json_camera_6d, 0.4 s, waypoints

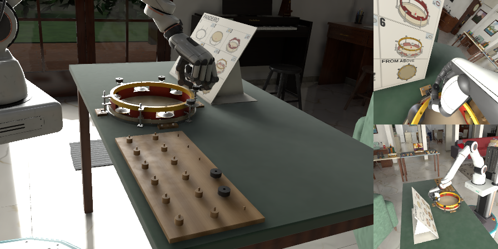R 30 -113 1255, -5 92 38, 90 21 -37, 7, tips 24 45 153, 26 86 155, 9 61 100, -14 57 89, -30 56 80. Base. Camera 426, 6 -92 -38
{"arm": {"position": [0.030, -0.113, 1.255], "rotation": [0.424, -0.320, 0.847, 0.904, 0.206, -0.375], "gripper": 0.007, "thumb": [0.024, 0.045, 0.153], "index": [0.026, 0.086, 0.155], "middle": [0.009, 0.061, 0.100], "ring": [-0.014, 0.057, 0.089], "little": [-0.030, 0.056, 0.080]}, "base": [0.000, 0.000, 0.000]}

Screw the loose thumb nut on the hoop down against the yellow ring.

{"arm": {"position": [0.029, -0.115, 1.256], "rotation": [0.819, -0.167, 0.549, 0.571, 0.339, -0.748], "gripper": 0.000, "thumb": [0.026, 0.062, 0.148], "index": [0.028, 0.071, 0.149], "middle": [0.009, 0.061, 0.092], "ring": [-0.014, 0.058, 0.082], "little": [-0.029, 0.058, 0.076]}, "base": [0.000, 0.000, 0.000]}
